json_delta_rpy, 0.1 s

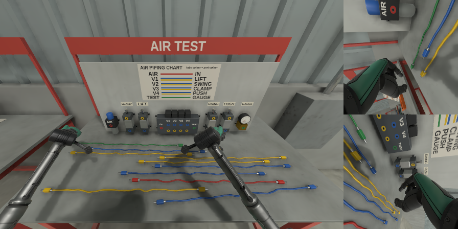R 487 -225 981, 2 -63 -77, 100 -3 5, 12, tips 15 28 124, 15 66 125, 7 44 74, -10 40 66, -22 39 59. L 536 544 951, 1 76 -65, -100 1 0, 13, tips 15 -27 124, 15 -66 125, 6 -44 74, -10 -40 66, -21 -39 59. Base. Head 0 30. Camera 115 0 1395, 84 0 -54, 0 -100 0

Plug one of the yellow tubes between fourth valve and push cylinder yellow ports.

{"right": {"position": {"x": 7.4, "y": 22.1, "z": 2.8}, "rotation": {"roll": -1.6, "pitch": -0.8, "yaw": -0.3}}, "left": {"position": {"x": 1.7, "y": 0.1, "z": -3.1}}}
